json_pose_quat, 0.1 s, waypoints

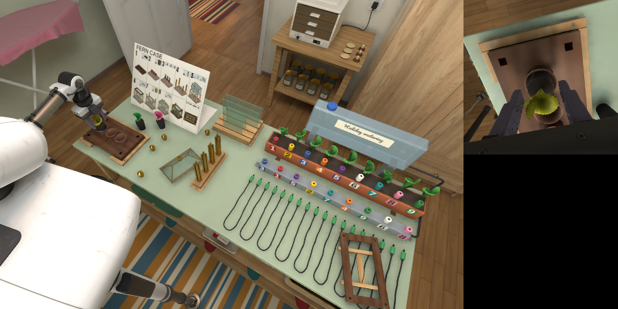R 640 379 91, 0 0 -100, 97 -22 0, 49. Base. Camera 118 -395 916, 54 15 -83, 29 -96 1
{"arm": {"position": [0.640, 0.379, 0.091], "rotation": [0.002, 0.782, 0.624, -0.001], "gripper": 0.049}, "base": [0.000, 0.000, 0.000]}

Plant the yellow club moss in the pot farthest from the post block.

{"arm": {"position": [0.640, 0.379, 0.088], "rotation": [0.002, 0.782, 0.624, 0.000], "gripper": 0.048}}
